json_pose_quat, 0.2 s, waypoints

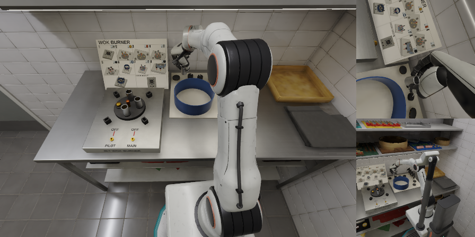R 814 38 158, 19 -29 -94, 85 53 1, 27, tips 21 42 176, 33 91 178, 8 90 177, -14 60 79, -31 60 73. Base. Camera 17 150 711, 60 -6 -80, -10 -100 0
{"arm": {"position": [0.814, 0.038, 0.158], "rotation": [0.155, 0.479, 0.860, -0.081], "gripper": 0.027, "thumb": [0.021, 0.042, 0.176], "index": [0.033, 0.091, 0.178], "middle": [0.008, 0.090, 0.177], "ring": [-0.014, 0.060, 0.079], "little": [-0.031, 0.060, 0.073]}, "base": [0.000, 0.000, 0.000]}

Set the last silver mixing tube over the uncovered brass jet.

{"arm": {"position": [0.756, 0.145, 0.178], "rotation": [0.149, 0.478, 0.862, -0.083], "gripper": 0.013, "thumb": [0.022, 0.056, 0.173], "index": [0.032, 0.084, 0.176], "middle": [0.009, 0.084, 0.176], "ring": [-0.014, 0.061, 0.079], "little": [-0.030, 0.059, 0.073]}}
